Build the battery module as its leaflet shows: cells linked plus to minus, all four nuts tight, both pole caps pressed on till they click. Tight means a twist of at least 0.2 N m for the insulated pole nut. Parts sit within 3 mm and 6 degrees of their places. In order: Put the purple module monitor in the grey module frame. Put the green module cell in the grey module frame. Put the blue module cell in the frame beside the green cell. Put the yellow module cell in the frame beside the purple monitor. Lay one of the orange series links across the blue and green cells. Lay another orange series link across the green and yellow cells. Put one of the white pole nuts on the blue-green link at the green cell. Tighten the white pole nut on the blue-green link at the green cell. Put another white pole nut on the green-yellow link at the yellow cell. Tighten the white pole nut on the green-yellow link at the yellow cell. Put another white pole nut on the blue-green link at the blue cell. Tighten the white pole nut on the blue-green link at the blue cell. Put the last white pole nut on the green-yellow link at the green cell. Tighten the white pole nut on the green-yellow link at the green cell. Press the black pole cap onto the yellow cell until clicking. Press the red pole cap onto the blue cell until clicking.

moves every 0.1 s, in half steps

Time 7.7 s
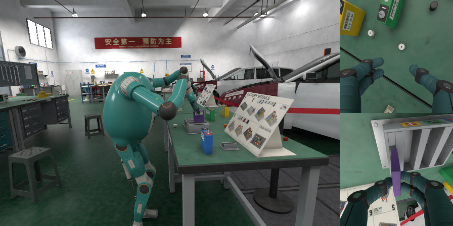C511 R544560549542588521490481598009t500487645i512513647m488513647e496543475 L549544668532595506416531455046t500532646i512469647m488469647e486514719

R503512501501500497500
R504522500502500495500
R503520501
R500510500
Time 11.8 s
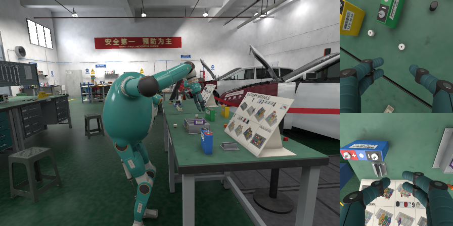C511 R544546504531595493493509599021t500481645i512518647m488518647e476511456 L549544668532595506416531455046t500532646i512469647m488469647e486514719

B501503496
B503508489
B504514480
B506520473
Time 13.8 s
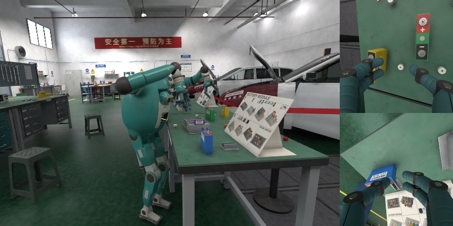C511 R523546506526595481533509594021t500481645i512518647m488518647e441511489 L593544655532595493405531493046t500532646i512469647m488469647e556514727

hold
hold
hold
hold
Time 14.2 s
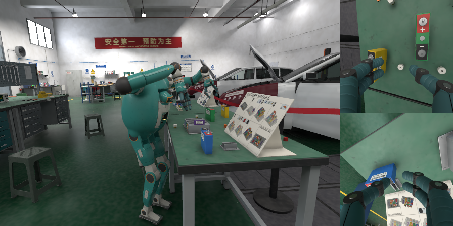C511 R523546507526595481533510594021t500481645i512518647m488518647e442511489 L593544655532595492405531493046t500532646i512469647m488469647e556514727

L487516480489498510500
L474532459478498523500
L470538452474498527500
L470538450475496525500
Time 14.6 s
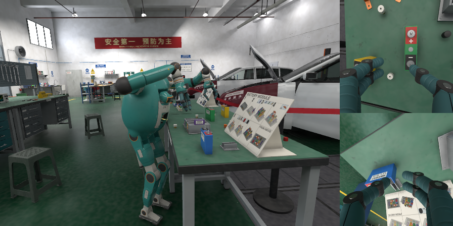C511 R523546507526595481533510594021t500481645i512518647m488518647e442511489 L588550647519596480402517488046t500532646i512469647m488469647e557519726

L469548453476496524500
L472552460478498523500
L485534476485500515500
hold
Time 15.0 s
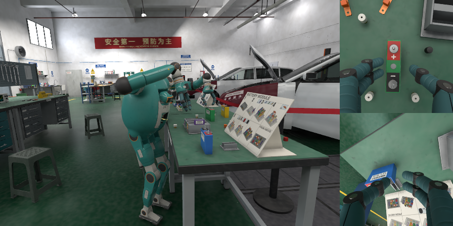C511 R523546507526595481533509594021t500481645i512518647m488518647e442511489 L583560639505594466401500485046t500532646i512469647m488469647e556527726

hold
hold
L505522506502496499500
L512542510
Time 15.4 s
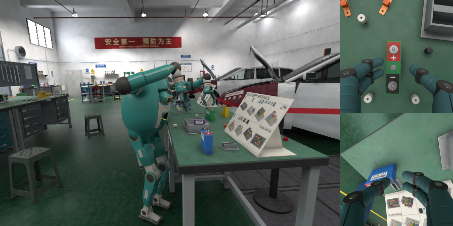C511 R523546507526595481533510594021t500481645i512518647m488518647e441511489 L583561639506594466401500484046t500532646i512469647m488469647e556528726

L508544507500496500500
L504536503t500496500i500504500m500504500
L500526500500500500500t500492500i500507500m500507500
L500518500t500493499i500506499m500506499
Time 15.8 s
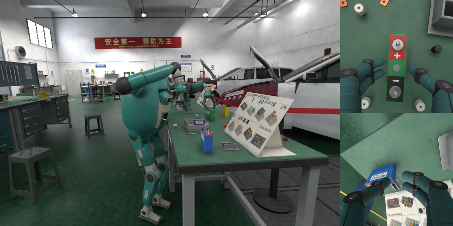C511 R523546507526595481533509594021t500481645i512518647m488518647e442511489 L584570640506594467402500483040t500529646i512472647m488472647e554531727

L500512500t500497500i500503500m500503500
Li500505500m500505500
Lt500494499i500504499m500504499
Lt500483495i500512497m500512497
Lt500474490i500518494m500518494
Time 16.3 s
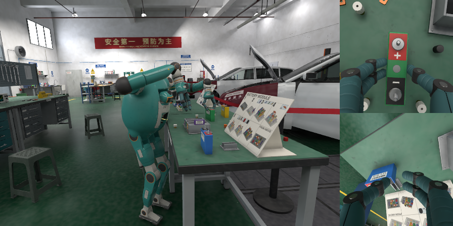C511 R523546507526595481533510594021t500481645i512518647m488518647e442511489 L584571640506594467401500483031t500524645i512476646m488476646e554532727

L500494500t500474489i500519493m500519493
L500470500i500520493m500521493
L500442500t500476490m500520493
L500424500t500477490
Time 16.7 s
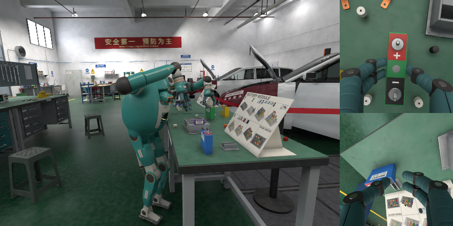C511 R523546507526595481533510594021t500481645i512518647m488518647e442511489 L584564640506594467402500483030t500523645i512476646m488476646e555529727

L498424501t500477491i500519494m500519494
L500448500i500518494
Lt500478491m500518494
hold
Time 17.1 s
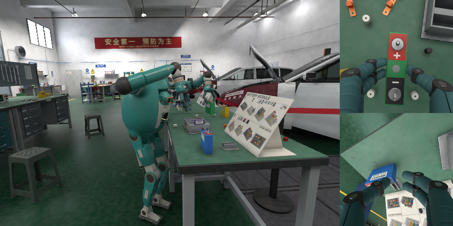C511 R523546507526595481533510594021t500481645i512518647m488518647e441511489 L584556640506594467402500483030t500524645i512476646m488476647e556525726

hold
L480478474503480501500t500479491i500517494m500517494
L459466447504458503500
L448470430505448504500t500479492
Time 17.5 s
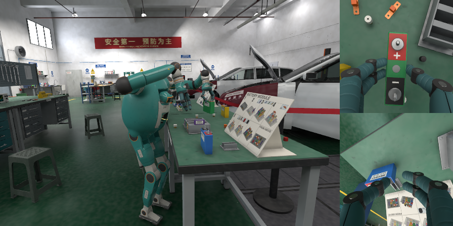C511 R523546507526595481533510594021t500481645i512518647m488518647e442511489 L579552633511595470407499463030t500524645i512476646m488476647e560524721

L446484427503444505500
L444490423499442503500
L444490423498442501500e539470403
L442490424498442501500e534440401
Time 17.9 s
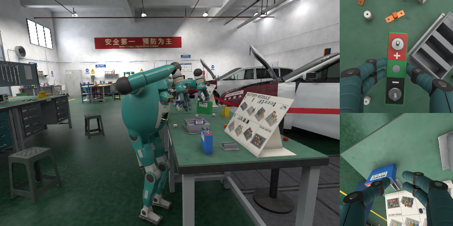C511 R523546507526595481533510594021t500481645i512518647m488518647e442511489 L567551615521595477431498427030t500524645i512476646m488476647e570522700

L443490426496442502500e525428397
L445490425496442500500e514438389
L445490425494440497500e503436381
L444490423491442496500e491426380
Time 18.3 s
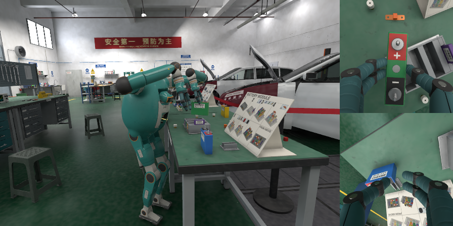C511 R523546507526595481533510594021t500481645i512518647m488518647e441511489 L555550599531594485469495405030t500524645i512476646m488476647e573508675

L443494426489442497500e479426382
L447502429488444495500e471450384
L453510436489452492500e464460397
L472510463494470497500e473474440
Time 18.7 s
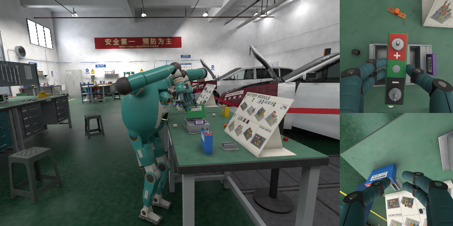C511 R523547506526595481533510594021t500481645i512518647m488518647e442511489 L545553584540591492506489401030t500524645i512476646m488476647e567496650

L489496488e489486483
Le498496501
hold
hold
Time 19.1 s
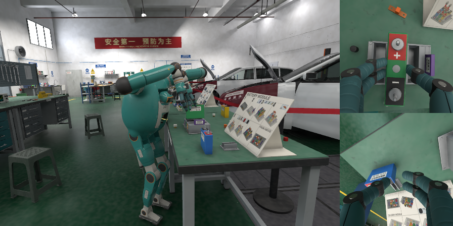C511 R523546507526595481533510594021t500481645i512518647m488518647e442511489 L545553584540592492508488401030t500524645i512476646m488476646e566495648

hold
hold
L498492501
L498492501499500498500
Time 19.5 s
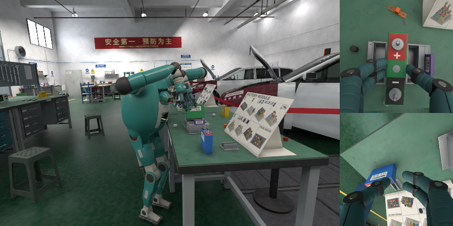C511 R523546507526595481533510594021t500481645i512518647m488518647e441511489 L545552583540591492508488401030t500524645i512476646m488476646e566495648

hold
hold
hold
L501504493499498498500
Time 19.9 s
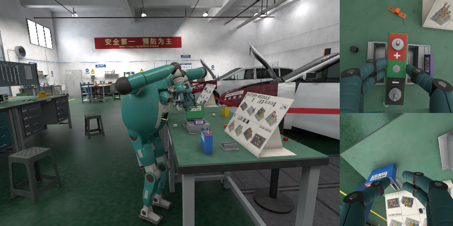C511 R523546507526595481533510594021t500481645i512518647m488518647e441511489 L545552583540591492508488401030t500524645i512476646m488476646e566495648

L502512487498496496500
L502512490
L499504498
L496500505
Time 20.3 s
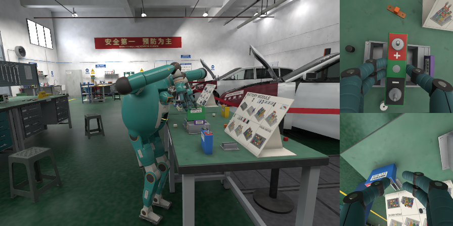C511 R523546507526595481533509594021t500481645i512518647m488518647e442511489 L545556582542591492510487401030t500524645i512476646m488476646e565496646

L492498506
L493500504
L497504499501500502500
L503514489510500506500
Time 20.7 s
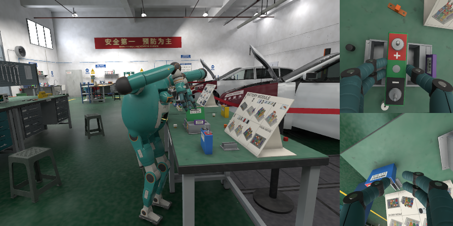C511 R523546507526595481533510594021t500481645i512518647m488518647e441511489 L545557582541591493510489401030t500524645i512476646m488476646e565497646

L509526482516500510500
L509538482515502508500
L503542489509502504500
L500530496504500503500
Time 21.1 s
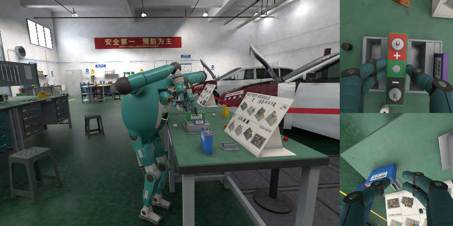C511 R523546507526595481533510594021t500481645i512518647m488518647e442511489 L546567579536593503509499400030t500524645i512476646m488476646e564503641

L500516500
L500504500
hold
hold
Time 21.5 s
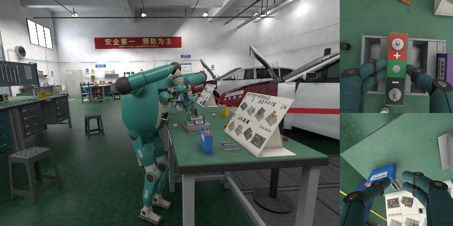C511 R523546507526595481533510594021t500481645i512518647m488518647e441511489 L546569579535593503510499400030t500524645i512476646m488476646e564504641

R508502489513538495500t500492500i500508500m500508500 L499500498t500489497i500509498m500509498
R514504479524578490500t500487500i500513500m500512500 Lt500501500i500501500m500501500
R517504476528592488500 L499498498t500502500i500499500m500499500
R518504475526590489500i500507500m500507500 Lt500503500i500497500m500498500
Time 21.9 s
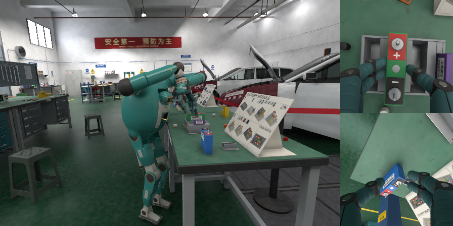C511 R526547502522596484578493562043t500469646i512529647m488529647e444513489 L546568579536593503510499400034t500526646i512474647m488474647e564504641

R518502475526592489500 Lt500503500i500497500m500497500
R518502475525592491500 L501494502t500503500
R517504476523592492500 L507460510498496501500
R517506476522594491500 L518432522495492503500t500504500i500497500m500497500
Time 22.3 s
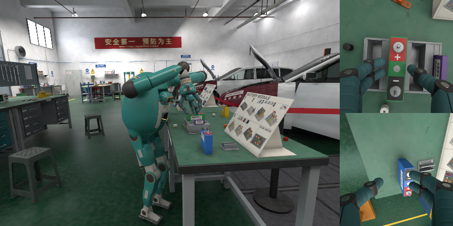C511 R530549497518598487598482495046t500468645i512531647m488531647e450516490 L548562580535594502512498401040t500529646i512472647m488472647e565502642

R517504477520594492500e514492502 L540446547488482504500
R517504477520594494500e517486502 L559478570481470508500
R517504477520594494500e520498503 L571494580479466511500
R519506476520594494500 L574496581479466511500
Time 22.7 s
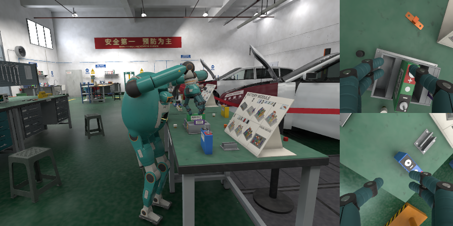C511 R533550492514599490569484429046t500468645i512531647m488531647e454515491 L561557595529596495533485407045t500532646i512470647m488469647e571500663

R518508475516594496500 L571496580480466513500
R517506476516594496500e522496504 L569494579481466512500e499502627
R517506476514594497500e517488502 L569496579481466512500e488498619
R517506476512596498500e522494504 L570496578482466514500
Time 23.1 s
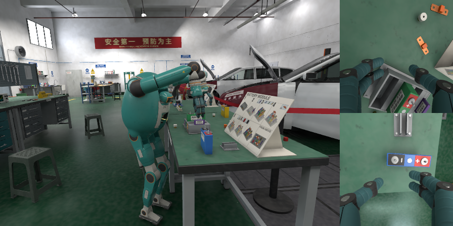C511 R537552486509599493503493400046t500468645i512531647m488531647e459515491 L576557613522597487558476422045t500532646i512469647m488469647e571501692

R517510477512596498500 L570496578483466516500
R518508475512594498500 L572496577483466516500
R518510475512594501500 L572496577483464516500
R517510476510596502500 L570496578483466516500
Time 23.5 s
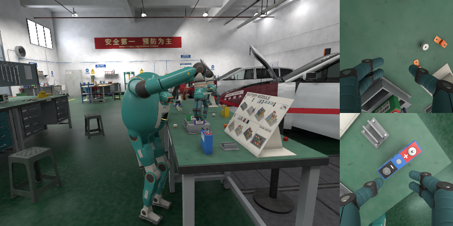C511 R541554481505600497436501423046t500468645i512531647m488531647e466517493 L592556631515597479579476443045t500532646i512469647m488469647e565502713

R517512476508596503500 L570498578484466517500
R517512476506596503500 L570498578485466519500
R517522476506594503500 L572498577485466519500
R516530478505584502500e527504513 L572498577488466520500
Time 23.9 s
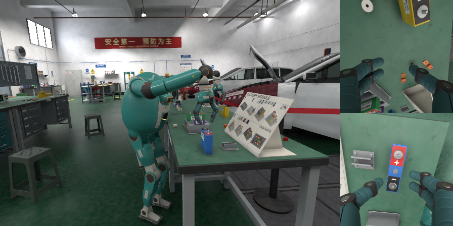C511 R544558476500600500401500484046t500468645i512531647m488531647e474518496 L607555648507595471593483469045t500532646i512469647m488469647e558502724

R510522485503552501500 L570498578488466520500
L570500578488466520500
R500502500498502501500 L569514575491468521500
L561520565491472518500
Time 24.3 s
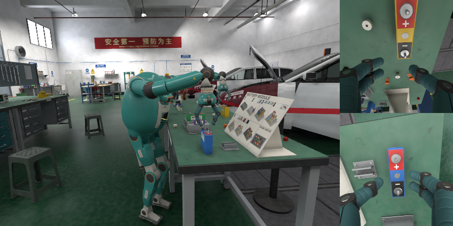C511 R545560475500600500400500500046t500468645i512531647m488531647e476518498 L622557665501593464600497494045t500532646i512469647m488469647e557504725

L537514540495484512500
L512504514499494503500
hold
hold
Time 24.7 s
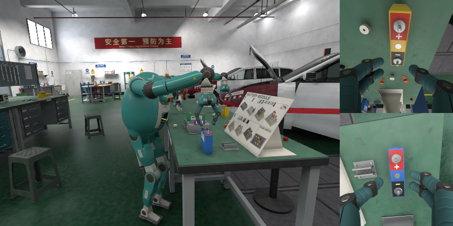C511 R545560475500600500400500499046t500468645i512531647m488531647e476518498 L625558669500593462600500499045t500532646i512469647m488469647e558506724

hold
hold
L500502500
L501502502
hold
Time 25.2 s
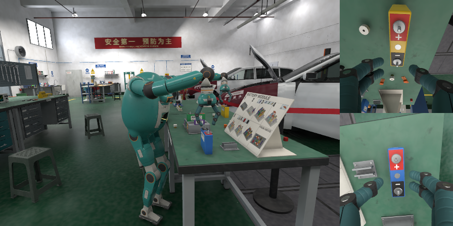C511 R545560475500600500400500499046t500468645i512531647m488531647e476518498 L625558669500593463600500499045t500532646i512469647m488469647e558506724

hold
hold
R497526508
R497550515502498499500
R498548510
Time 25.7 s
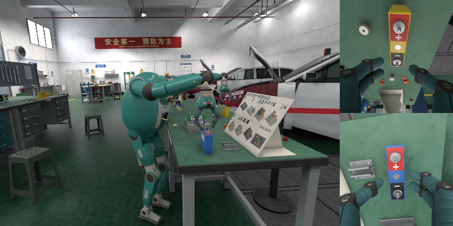C511 R545565476500600500400500499046t500468645i512531647m488531647e474522497 L625558669500593463600500499045t500532646i512469647m488469647e558506724

R502532504t500504500i500496500m500495500
R501524502t500511500i500489500m500489500
R500518500t500507499i500495499m500494499
R499510498t500502500i500497500m500497500
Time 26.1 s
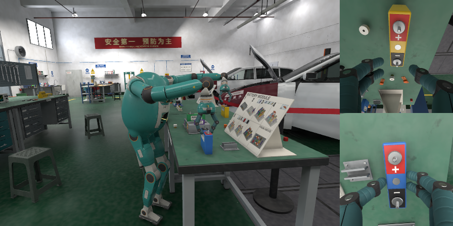C511 R545571477500600500400500498033t500474645i512525647m488525647e474525497 L625558669500593463600500499045t500532646i512469647m488469647e558506724

Rt500505499i500496499m500495499
Rt500515496i500488497m500487497
Rt500525491i500481494m500480494
Rt500526489i500479493m500479492
R500496500
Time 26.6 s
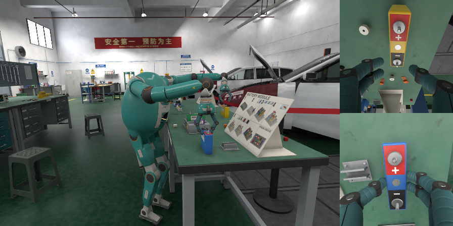C511 R545572477500600501400500498030t500476645i512523646m488523647e473525497 L625558669500593463600500499045t500532646i512469647m488469647e558506724

R500472500t500524490i500481494m500480493
R500442500t500523491
R501420502i500482494m500481494 L500498500
R499420503t500522491
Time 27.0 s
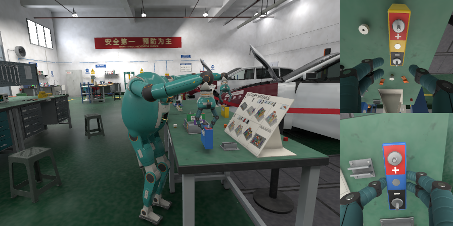C511 R545562477500600500400500498030t500476645i512523647m488523647e474521497 L625558669500593463600499499045t500532646i512469647m488469647e558506724

R499450503i500483494m500482494
R500478500t500521492
hold
Rm500483494
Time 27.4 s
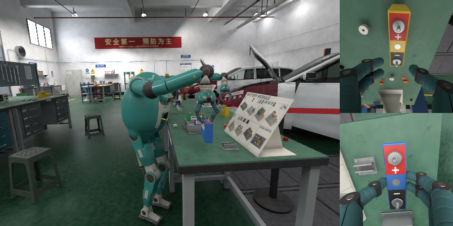C511 R545557477500600501400500498030t500476645i512523647m488523647e475518497 L625558669500593463600500499045t500532646i512469647m488469647e558506724

R499484503t500520492i500484494
R499446507500496500500
R499410512499488498500e505452502
R499408528497468495500e488444495 Le500494500
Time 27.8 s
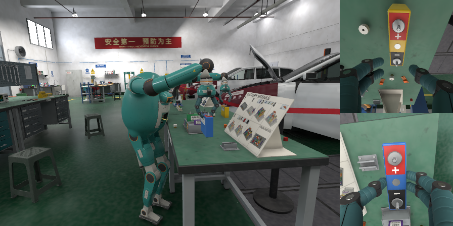C511 R545547478501600500400501494030t500476645i512523647m488523647e476513497 L625558669500593463600499499045t500532646i512469647m488469647e558506724

R496432545495450494500e473448492
R497458554494440492500e465456489
R497474556493438490500e468474490
R497490554492438493500e475494491
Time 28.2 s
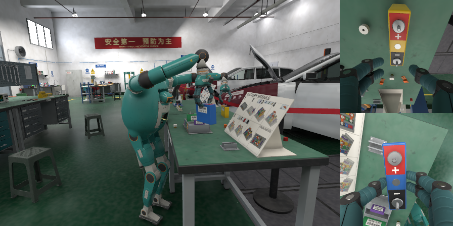C511 R544537488507600497412505453030t500476645i512523647m488523647e470504495 L625558669500593463600500499045t500532646i512469647m488469647e558505724

R498488553492440493500e481500494
R498490553490440494500e484500495
R498488553489440492500e485498497
R497492554487440493500e489502497
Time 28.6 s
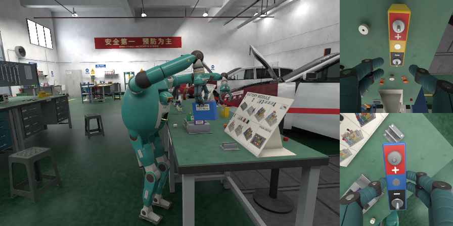C511 R544536500514599495442504418030t500476645i512523647m488523647e466505494 L625558669500593463600500499045t500532646i512469647m488469647e558505724

R498488553486440494500e490498498
R498492553484440495500e495498498
R498488553484440495500
R497490554485440497500
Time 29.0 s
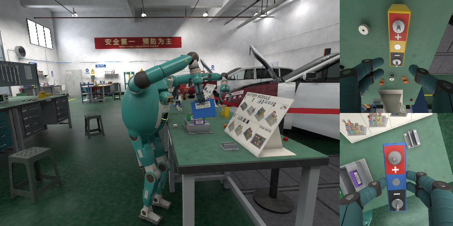C511 R544535511522597492485495401030t500476645i512523647m488523647e465504493 L625559669500593463600500499045t500532646i512469647m488469647e558505724

R497488554485440497500
R497490554483442498500
R498490553481442499500
R499490555482440500500
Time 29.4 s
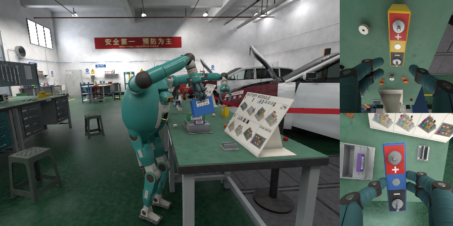C511 R544534523527596491530482406030t500476645i512523647m488523647e467504494 L625558669500593463600500499045t500532646i512469647m488469647e558505724

R498490553483440502500
R497490554483440502500
R497490554481440503500
R497492554482440505500e527490513
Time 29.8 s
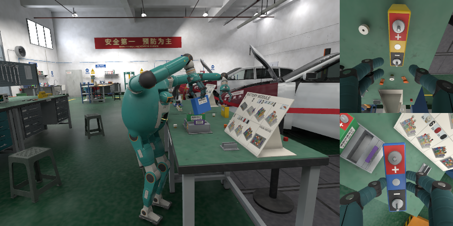C511 R544533534529595491569473433030t500476645i512523647m488523647e472504496 L625558669500593463600500499045t500532646i512469647m488469647e558505724

R499492555483440507500e530490514
R499492555485440506500e531492516
R499492555486440507500e525480514
R498490553486440507500e524470517
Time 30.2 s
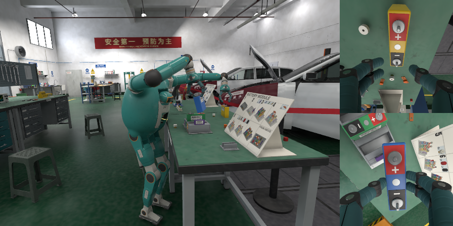C511 R544533546528596493592472475030t500476645i512523646m488523647e479501499 L625558669500593463600500499045t500532646i512469647m488469647e558505724

R498490553488440506500e528480519
R498492553489440508500e533492521
R500492552489440510500e537496523
R499492550491440509500e530484523
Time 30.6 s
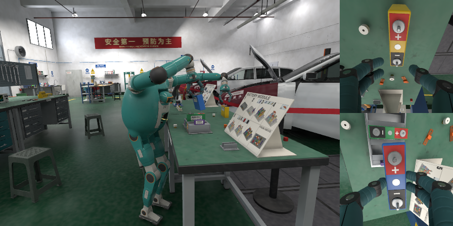C511 R544532558523597497595478521030t500476645i512523646m488523647e486499504 L625558669500593463600500499045t500532646i512469647m488469647e558505724

R500492552493438508500e524474524
R500492552495438507500e527482526
R499492550495440507500e532494526
R499494550495440507500e535500529
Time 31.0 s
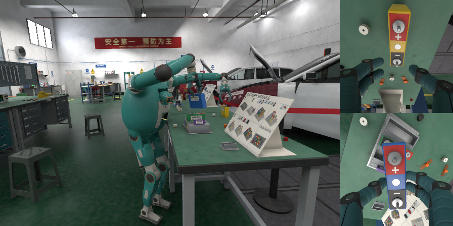C511 R544532569517599502576486563030t500476645i512523646m488523647e492496510 L625558669500593463600500499045t500532646i512469647m488469647e558505724

R500492552497438506500e535502529
R498490553498438505500e532502531
R497494551500438504500e526490529
R500498552501438502500e521482527
